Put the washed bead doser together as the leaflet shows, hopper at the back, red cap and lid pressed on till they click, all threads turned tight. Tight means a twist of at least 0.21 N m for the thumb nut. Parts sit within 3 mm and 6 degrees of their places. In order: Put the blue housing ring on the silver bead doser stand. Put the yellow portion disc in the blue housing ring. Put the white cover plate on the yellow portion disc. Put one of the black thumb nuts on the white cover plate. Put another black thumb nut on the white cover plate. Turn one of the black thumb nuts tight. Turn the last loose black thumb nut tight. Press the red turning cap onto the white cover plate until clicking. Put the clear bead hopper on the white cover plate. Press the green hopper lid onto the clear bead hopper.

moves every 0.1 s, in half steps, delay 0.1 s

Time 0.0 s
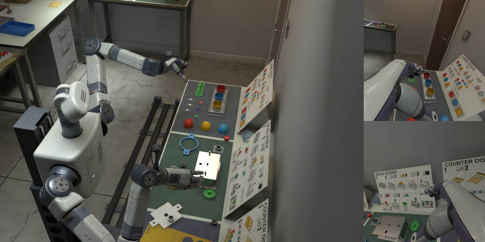C540 R508766497524561575595499470096t515488623i521606624m504606625r487607622l472604602e450803422 L507746643577564508501511401096t515512623i521394624m504394625r487393622l472396602e397722652

hold
R500496500 L500496500
R500486500e500486500 L500486500e500486500
R500472500e498470499 L500472500e500470500
R500458500e500458500 L500458500e500458500
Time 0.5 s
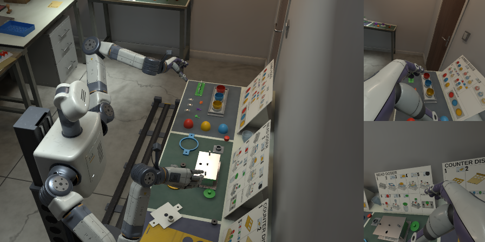C540 R509762497524561575595499470096t515488623i521606624m504606625r487607622l472604602e450800422 L507743643577564508501511401096t515512623i521394624m504394625r487393622l472396602e397719652

R498448499e504452501 L500448500e500456500
R500448500e504450501 L500448500e500454500
R500452500e502452501 L500452500e500454500
R500454500e502454501 L500454500e500454500
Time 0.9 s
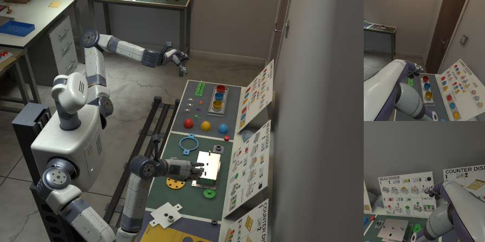C540 R508753497524561575595499470096t515488623i521606624m504606625r487607622l472604602e451792423 L507734643577564508500511401096t515512623i521394624m504394625r487393622l472396602e397712652

R500454500e500456500 L500456500e500456500
R500456500e500456500 L500456500e500456500
R500456500e500456500 L500456500e500456500
R500458500e500456500 L500456500e500456500
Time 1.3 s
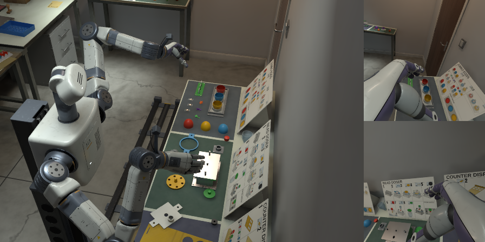C540 R508743497524561575595499470096t515488623i521606624m504606625r487607622l472604602e451782423 L507724643577564508500511401096t515512623i521394624m504394625r487393622l472396602e397702652

R500458500e500458500 L500458500e500458500
R500460500e500460500 L500460500e500458500
R500466500e496464499 L500468500e500460500
R500480500e492476498 L500480500e501470503
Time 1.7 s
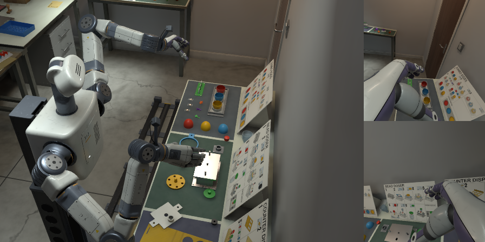C540 R508734497524561575595499470096t515488623i521606624m504606625r487607622l472604602e451773423 L507715643577564508501511401096t515512623i521394624m504394625r487393622l472396602e397693652

hold
hold
hold
hold
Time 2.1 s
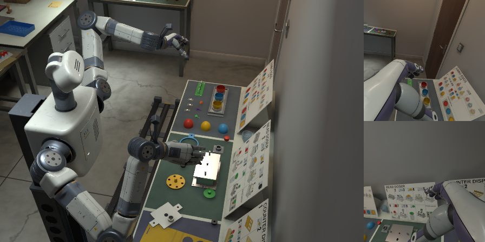C540 R508733497524561575595499470096t515488623i521606624m504606625r487607622l472604602e450770422 L507714643577564508500511401096t515512623i521394624m504394625r487393622l472396602e397689652

hold
hold
B500506500
B500516500
B500528500
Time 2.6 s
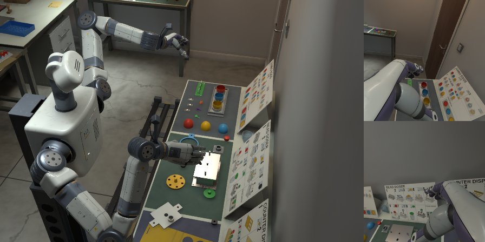C540 R509733498524561576595499470096t515488623i521606624m504606625r487607622l472604602e451770425 L507713643577564508501512401096t515512623i521394624m504394625r487393622l472396602e398689655

B501540500
B501550500
B500557500
B501561500
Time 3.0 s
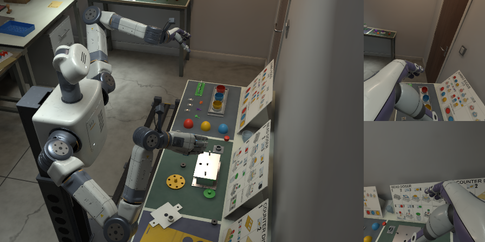C540 R512733514524561575595499470096t515488623i521606624m504606625r487607622l472604602e454770439 L510713659577564508501512401096t515512623i521394624m504394625r487393622l472396602e401689669

B501562500
B500562500
B501560500
B501555500
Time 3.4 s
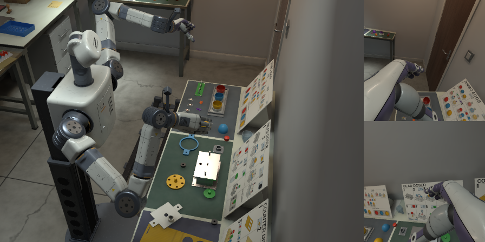C540 R517733541524561575595499470096t515488623i521606624m504606625r487607622l472604602e459770466 L516714686577564508501511401096t515512623i521394624m504394625r487393622l472396602e406689695

B500546500
B500536500
B500525500
B501513500
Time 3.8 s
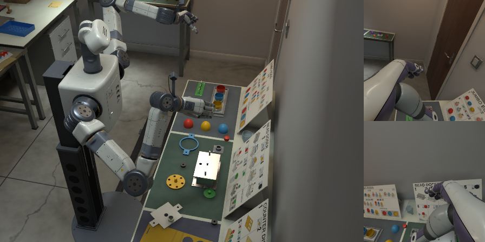C540 R521733563524562575595499470096t515488623i521606624m504606625r487607622l472604602e463770487 L520714708577564507500511401096t515512623i521394624m504394625r487393622l472396602e410689716

hold
hold
hold
hold
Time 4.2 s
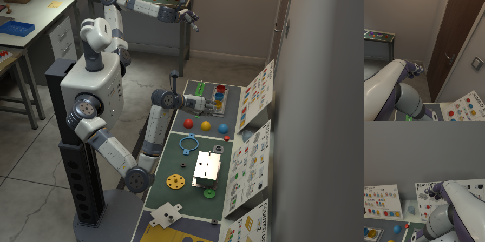C540 R522733564524561575595499470096t515488623i521606624m504606625r487607622l472604602e464770490 L521713710577564508500511401096t515512623i521394624m504394625r487393622l472396602e411689719

hold
hold
hold
hold
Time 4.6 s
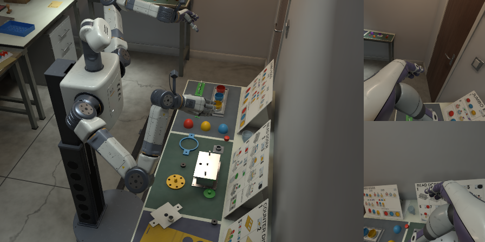C540 R522733565524561575595499470096t515488623i521606624m504606625r487607622l472604602e464770490 L520714710577564508501511401096t515512623i521394624m504394625r487393622l472396602e411689719

hold
hold
hold
Lt500503499i500496498m500498499
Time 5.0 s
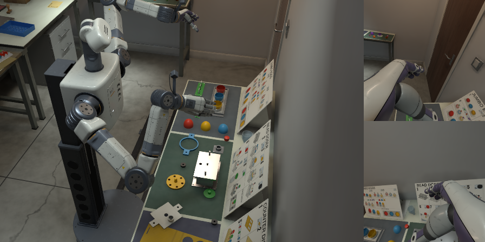C540 R522733565524561575595499470096t515488623i521606624m504606625r487607622l472604602e464770490 L520713710577564508501511401096t515512623i521394624m504394625r487393622l472396602e411689719

Lt500511495i500486493m500491496r500495498l500498499
Lt500518489i500481488m500485491r500489494l499493495
Lt504521485i500480486m500484489r500480487l498485488
Lt500514488i500486488m500485488r500485488l498484485
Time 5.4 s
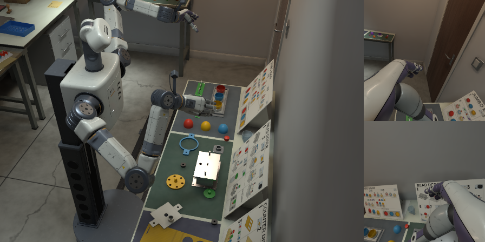C540 R522733565524561575595499470096t515488623i521606624m504606625r487607622l472604602e464770490 L521713710577564508501511401096t515523618i521384620m504386621r487388619l472394601e411689719

Lt500507493i500493492m500490491r500492493
Lt497502497i500497496r500494494
Lt499501499r500495496
Ll499497496
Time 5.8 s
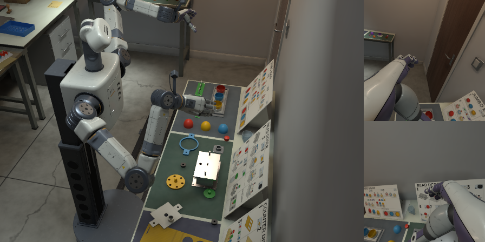C540 R522733565524561575595499470096t515488623i521606624m504606625r487607622l472604602e464770490 L521714710577564508501511401096t516536607i521371607m504371609r487373608l470380589e411689719

Ri499500500m500493500r500499500
Ri497500500m500467494r500480501l501492504
Ri495500500m501444473r501448487l503463506 Ll499497496
Ri495500500m502449457r502437457l507439486
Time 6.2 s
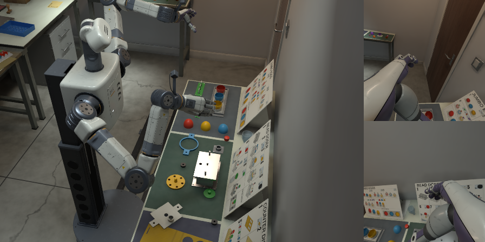C540 R522733565524561575595499470092t515488623i519606624m504584623r487594623l472599605e464770490 L520713710577564508501511401096t515537606i521370607m504370608r487369605l470379589e411689719

Rm501472460r502458447l506446460
Rm501492478r502486461l505473456 Ll499497496
Rm501497492r501499487l501496474
Rm500500495r500500498l500500491
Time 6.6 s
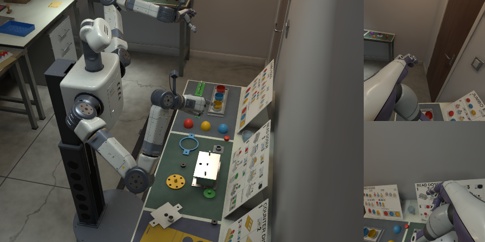C540 R522733565524561575595499470072t515488623i515605624m506544580r490540571l479538572e464770490 L520713710577564508500511401096t515537606i521370607m504370608r487369605l470379588e411689719

Rm500500496r500500498 Ll499497496
Rr500500498l500500498
Rr500500498l500500498
Rr500500498 Ll499497496
R501502498t500503501i500494501l500501498 L501502498t500497503i500503503m500503503r500504503l501503503
R505520485504504501500t500512502i500483502 L515518486501508504500t500490509i500512510m500512510r500512510l502512511
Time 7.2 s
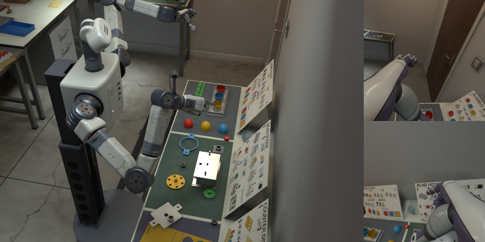C540 R522733565524561575595499470071t515488623i515605624m506543574r490540567l479538561e464770490 L520713710577564508501511401096t515536606i521371607m504370608r487369605l470378587e411689719

R509542465510510501500t500511501i500484501 L531538468501520509500t500488509r500512510
R513562447514514502500t500512500i500487500 L543558451502530513500t500489508i500512509m500512509r500512509l501505505
R512576437516518503500t500509500i500489500 L546568441501534515500t500493504i500505503m500505503r500506504
R504580434515518500500t500511500i500487500 L543572436501534515500t500495502i500505503m500505503r500505503e555520513
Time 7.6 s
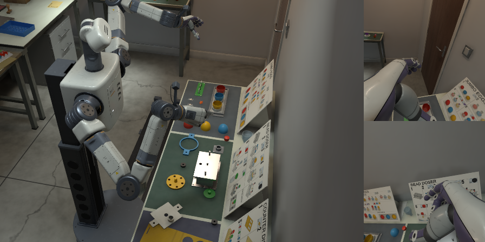C540 R525745555530555578592504461046t515503624i515585625m506543574r490540566l478539560e451781485 L528725700571570494481512403096t515523617i521384618m504384620r487384616l472390598e419693722

R495582436510518501500t500513500i500495500 L540574435502536513500t500496502i500503502e553524513
R487580435506518500500i500495500 L534576433500536513500i500503502m500503501e552532514
R482578438504518499500t500499500 L528576433498536512500t500506497i500501501m500501501e550538514
R475580440502516501500t500511499i501483498m500500498r500500498l500500498 L520578431496536511500t500501500e546542513
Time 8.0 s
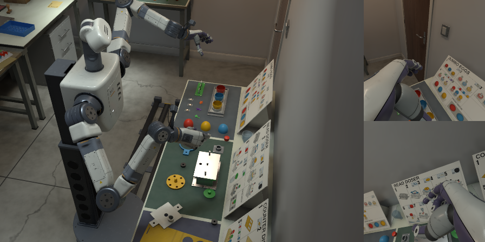C540 R523761541540550576586506450031t515514625i515576625m506543574r490540566l478539560e430791481 L536741686560577477455509411096t515520619i521388620m504387621r487387618l472389598e430699725

R468580442500514500500t500503500i500498500m501500500r500501500l501500500 L517578428497536510500t500487504i500507503m500504501e544546514
R458576447498512499500t500504500m500500501r500500501 L510576428495536509500t500499500i500501500m501500500
R451574451496510501500t500499500m500500501r500500501l500500501 L505576426495536509500t500496501i500503501m500502500
R444570457491506501500 L496576425494536506500t500505499i500496499m500498500
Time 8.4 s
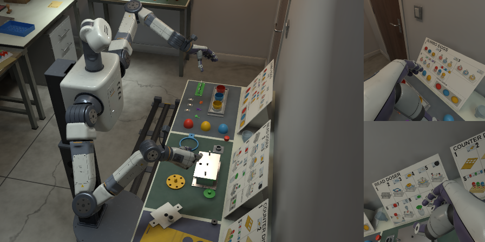C540 R516776530547551572582506443025t515518625i515573625m506543574r490540566l479539560e412794478 L538756672548579463435503424096t515516620i521391622m504389622r487387618l472389598e438707727

R440568464489502501500t500501500 L493576424492536504500i500497499
R439560474490498499500 L486572424491536503500t500502499
R440550483490496499500 L480572424489536503500
R450536492491494501500 L474568424487534500500e504624499
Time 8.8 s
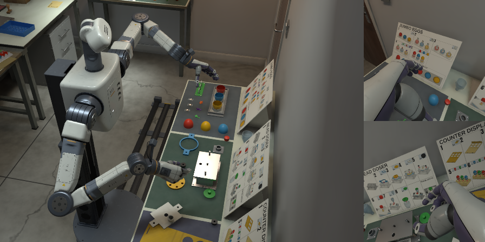C540 R504790523547556568582502442025t515519624i515574625m506543574r490540566l478539560e390791476 L535771655533578447417497444096t515519620i521388620m504387622r487387618l472389598e444725730

R460526500493494502500 L470568423486532498500e501608492
R477516501 L464564421483532495500e493586489
R492508499500498500500 L457562423482530492500
L454554433482526490500
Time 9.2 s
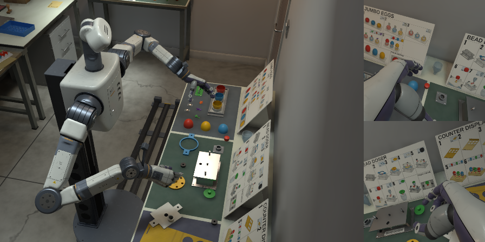C540 R497795523545559567583500445024t515519625i515574625m506543574r490540566l478539560e379787476 L528785638521571432406495466096t515519619i521387620m504387622r487387618l472389598e444748728

L455544444482522490500
L459534458484516491500
L464526468488510492500
L479514481494504494500
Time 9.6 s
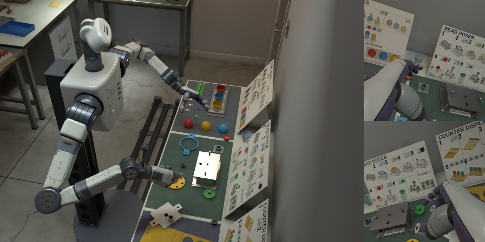C540 R497795523544559568584500445024t515519625i515574625m506543574r490540566l478539560e378786476 L519794626515561422402499480096t515519619i521387620m504387622r487387618l472389598e439761726

L494504494497502497500
L500500500
hold
hold
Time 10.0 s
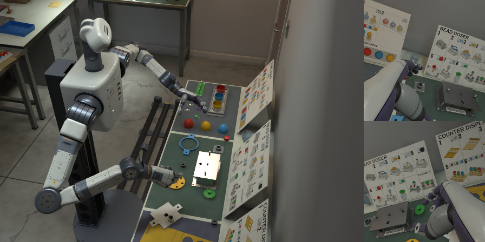C540 R497795523544559568584500445024t515519625i515574625m506543574r490540566l478539560e379786476 L517795625515559421402500482096t515519619i521387620m504387622r487387618l472389598e436765725

L499520496513508498500
L499540489527516496500
L500548487533520496500
R502500501 L499548489533520496500
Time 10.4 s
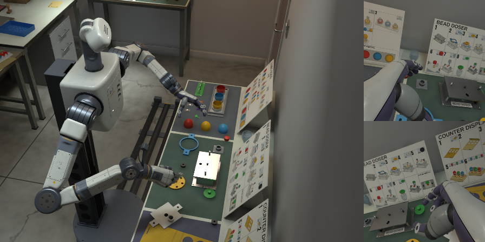C540 R497795523545559568584500445024t515519625i515574625m506543574r490540566l478539560e379786476 L517800623511568427401504489096t515519619i521387620m504387622r487387618l472389598e439765725

L497548491533520494500
L495548488532522493500
L497546489531520495500
L497546489531520495500
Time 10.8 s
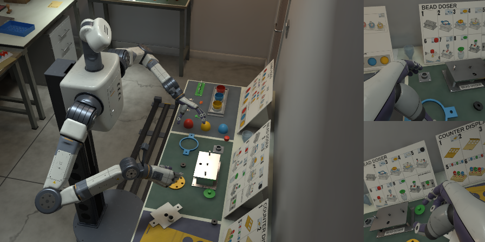C540 R497795523544559568584500445024t515519625i515574625m506543574r490540566l478539560e379786476 L516811622504583444401508506096t515519619i521387620m504387622r487387618l472389598e445768722

R500500500 L497548489533520494500
L497548489533520494500
L497548489531520495500
L497548489531520495500
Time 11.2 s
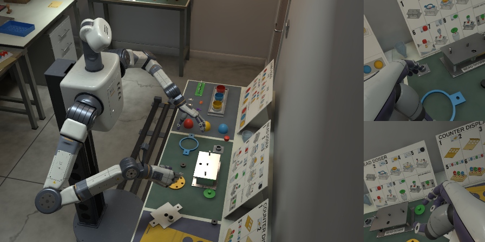C540 R497795523544559568584500445024t515519625i515574625m506543574r490540566l478539560e379786476 L515823620500595468403508525096t515519619i521387620m504387622r487387618l472389598e452776715

L497550489531520495500
L497548489532518493500
L497546491529518495500
L496542492525516495500
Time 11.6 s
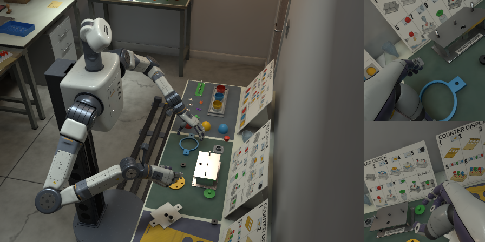C540 R497795523544559568584500445024t515519625i515574625m506543574r490540566l478539560e379786476 L514834618500599490408504539096t515519619i521387620m504387622r487387618l472389598e456782709

L499526497516508497500
hold
L500500500500500500500
hold
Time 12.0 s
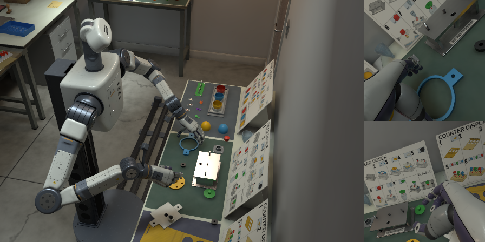C540 R497795523544559568584500445024t515519625i515574625m506543574r490540566l478539560e379786476 L514837618501600497410503543096t515519619i521387620m504387622r487387618l472389598e457784707

hold
L500520500
L501540498
L499542497e498510493
L500530500e501504496
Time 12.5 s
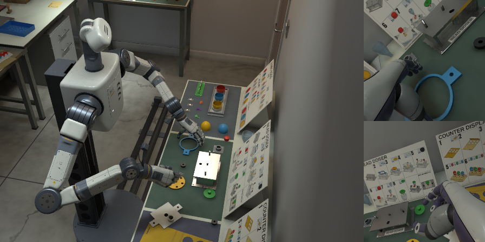C540 R497795523544559568584500445024t515519625i515574625m506543574r490540566l478539560e379786476 L514842618501600496410503543096t515519619i521387620m504387622r487387618l472389597e456785706

L502514501e501502498
L500506500e498502499
Le498502499
Lt500496502i500506503m500506503r500506503l500505504
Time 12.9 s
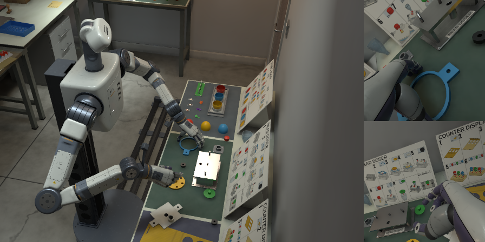C540 R497795523544559568584500445024t515519625i515574625m506543574r490540566l478539560e379786476 L514845618501600496410503543096t515519619i521387620m504387622r487387618l472389597e456786706

Lt500489505i500512505m500512503r500512504l500510507
Lm500513503r500512503
Lt500490504i500510502m500513502r500510501l500510505
Lt500497501l500506503
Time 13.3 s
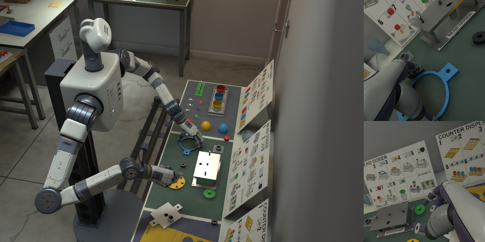C540 R497795523545559568584500445024t515519625i515574625m506543574r490540566l478539560e379786476 L515844618502600496410503543096t515515622i521397625m504393624r487397621l472397603e456786706

Lt500502499i500502501r500505500
Lm500507501
Ll500501501
L497506501501500503500i500501500m500507501
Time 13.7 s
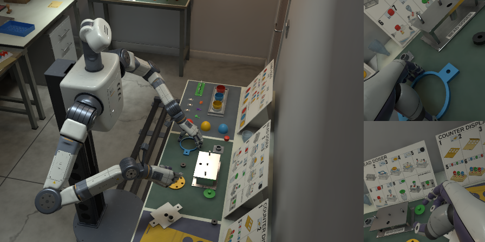C540 R497795523544559568584500445024t515519625i515574625m506543574r490540566l478539560e379786476 L515844618502600496410504543096t515516621i521399625m504397624r487404621l472403606e456786706

Lr500501500
Lm500502501
Lt500493502i500503501m500503501
Lt500487504i500506502m500505501
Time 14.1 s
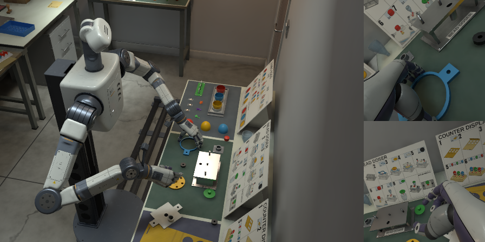C540 R497795523545559568584500445024t515519625i515574625m506543574r490540566l478539560e379786476 L515844618502600496410504543096t515516621i521400625m504397625r487405621l472405607e456786705

Lt500484504i500508502m500507501r500502500
Lm500508501r500503500l500498499
Lt500482505i499513501m500511501l500502501
Lr500504501
hold
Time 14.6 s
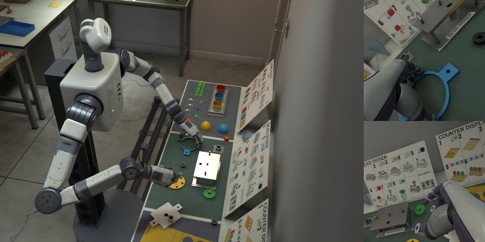C540 R497795523545559568584500445024t515519625i515574625m506543574r490540566l478539560e379786476 L515844618502600496410503543096t515514622i521400626m504398625r487404621l473406607e456786705

L497508503
hold
L497494503
L497468501
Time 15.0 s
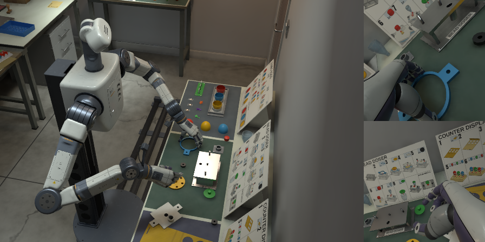C540 R497795523545559568584500445024t515519625i515574625m506543574r490540566l478539560e379786476 L515844618501600497410503543096t515514622i521401625m504400625r487405622l472407608e457786705

L505436491
L510416474m500506500r501502500
L518414455
L527420435
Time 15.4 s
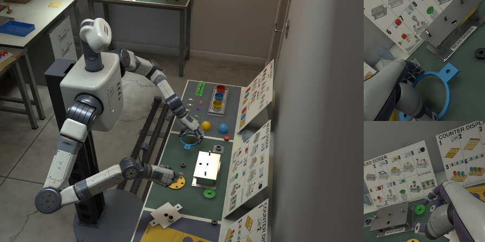C540 R497794523545559568584500445024t515519625i515574625m506543574r490540566l478539560e379787476 L516830615501600497410503543096t515515622i521402625m504401625r487406622l472407608e460784705

L531436422
L535448415500498500500
L537460409e564514405
L538470405e561508402
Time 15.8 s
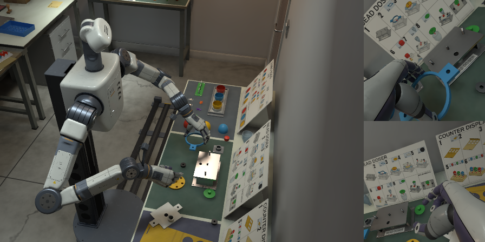C540 R497795523544559568584500445024t515519625i515574625m506543574r490540566l478539560e379787476 L523817598501600497409502542096t515515622i521402625m504401625r487406622l472407608e472788690

L539478403e553504399
L538488405500498500500e542502400
L537496411
L531506422
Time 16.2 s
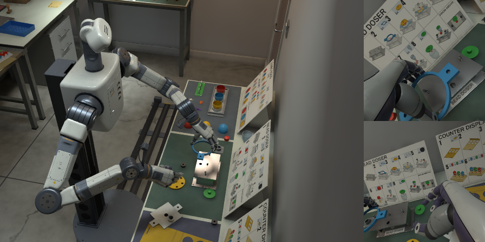C540 R497795523544559568584500445024t515519625i515574625m506543574r490540566l478539560e379787476 L531814578501600497409502541096t515515622i521402625m504401625r487406622l472407608e484789670

L525514441
L517522459
L509522480
L502516492
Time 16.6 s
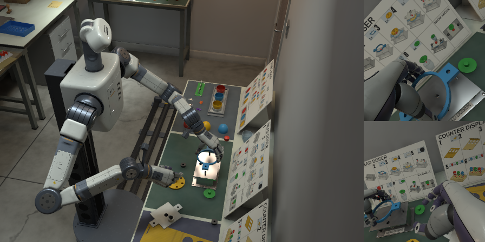C540 R497795523544559568584500445024t515519625i515574625m506543574r490540566l478539560e379786476 L536817566501600497409502541096t515515622i521402625m504401625r487406622l472407608e487789655

L501508498
hold
Lt499482504i500511501
hold
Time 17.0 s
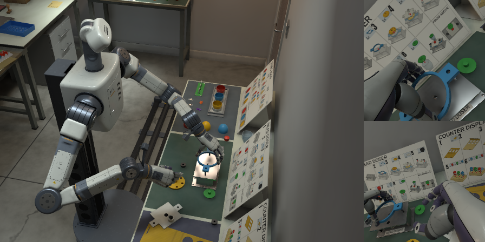C540 R497795523544559568584500445024t515519625i515574625m506543574r490540566l478539560e379786476 L536819566501600497409502541096t515515622i521402625m504401625r487406622l472407608e487790655

hold
hold
L500502500503500499500
L499506497507498498500
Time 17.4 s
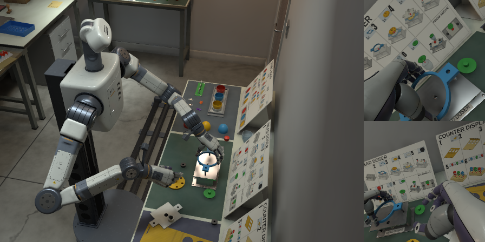C540 R497795523544559568584500445024t515519625i515574625m506543574r490540566l478539560e379786476 L537819566501600497409502541096t515515622i521402625m504401625r488406622l472407608e487790655

L499510497509498499500
L499510497
L498512499
L498512499
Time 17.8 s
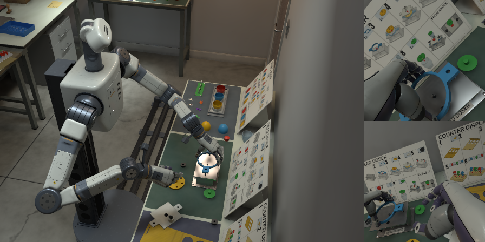C540 R497795523544559568584500445024t515519625i515574625m506543574r490540566l478539560e379786476 L536820566502600501409501541096t515515622i521402625m504401625r488406622l472407608e487790653

L499512502
L500510500
L500510500
L500512500
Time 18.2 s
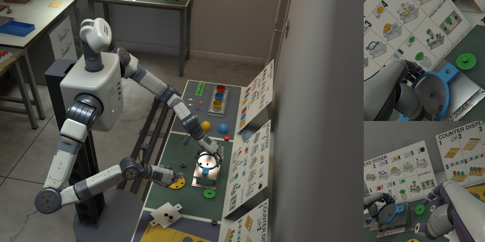C540 R497795523544559568584500445024t515519625i515574625m506543574r490540566l478539560e379786476 L536823566502600501409501541096t514515622i521402625m504401625r488406622l472407608e486791653

L500512500
L500510500
L499512502
L499518502
